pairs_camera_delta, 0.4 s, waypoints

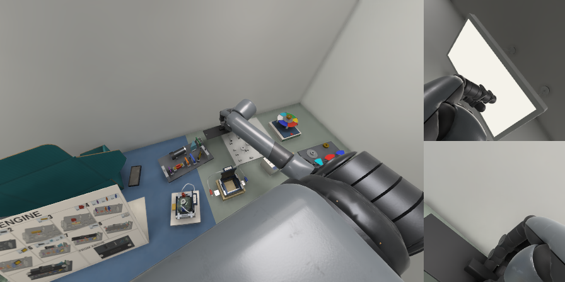R 70 -78 815, 1 58 82, -40 -74 53, 9, tips 17 33 123, 25 59 124, 6 59 124, -13 42 57. L -417 -124 -80, 39 -87 -30, 87 25 42, 96, tips 17 13 122, 29 -106 123, 6 -107 125, -18 -107 121. Base. Head -30 54. Camera 1576, 0 -59 -81

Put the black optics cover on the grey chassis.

R: position x=-110 y=+68 z=-70 rotation rx=-0.2 ry=-2.7 rz=-4.0 grip=-9 thumb thumb_x=+2 thumb_y=+16 thumb_z=-6 index index_x=-1 index_y=-9 index_z=-2 middle middle_x=+0 middle_y=-7 middle_z=-3 ring ring_x=+0 ring_y=-1 ring_z=+0 | L: position x=+0 y=+0 z=+0 | base forward=+0 left=+0 turn_left=+0.0
